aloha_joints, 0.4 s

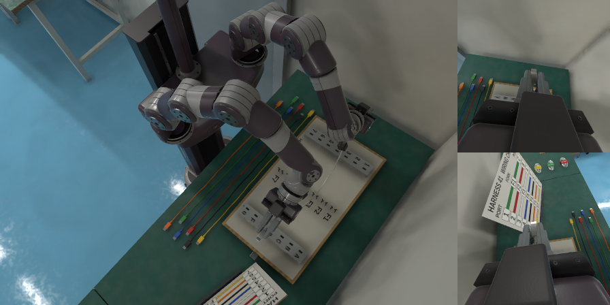R joints -14 44 5 94 124 -69 -39, 498 -261 305, -1 -80 -60, -100 1 1, 15. L joints -15 44 9 89 124 -70 -40, 503 253 303, 0 80 -59, 100 -1 -1, 15. Torso joints 821. Base. Camera 641 -423 1305, -35 26 -90, 75 66 -10
[-0.262, 0.760, 0.150, 1.559, 2.170, -1.230, -0.705, 0.16, -0.238, 0.773, 0.081, 1.636, 2.161, -1.204, -0.686, 0.16, 0.821, 0.000, 0.000, 0.000]

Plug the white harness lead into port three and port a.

[-0.264, 0.743, 0.155, 1.577, 2.168, -1.226, -0.693, 0.00, -0.240, 0.756, 0.086, 1.656, 2.158, -1.198, -0.675, 0.00, 0.821, 0.029, 0.006, -0.001]
